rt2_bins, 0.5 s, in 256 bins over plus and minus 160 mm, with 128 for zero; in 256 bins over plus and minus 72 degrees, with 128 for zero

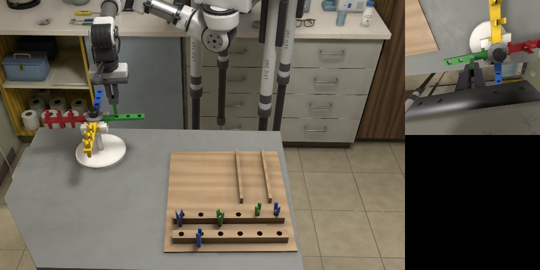R 643 -182 223, -1 1 -100, 50 -87 -1, 8. Base. Camera 1532 569 1030, -69 -34 -64, -44 90 0

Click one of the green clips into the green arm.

0 128 129 115 128 128 128 242 128 128 128
